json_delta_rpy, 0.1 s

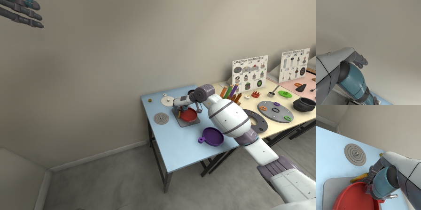R 690 -241 907, 20 -13 -97, 50 87 -2, 0, tips 21 48 152, 33 65 155, 9 65 153. L 657 308 1469, 40 -79 -46, -76 -57 32, 119, tips 21 14 152, 30 -130 154, 6 -130 154. Base. Camera 152 -11 1516, 71 -10 -70, -13 -99 0

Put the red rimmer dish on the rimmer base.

{"right": {"position": {"x": 0.3, "y": 0.5, "z": -2.7}, "rotation": {"roll": 0.0, "pitch": -0.3, "yaw": -0.5}}}
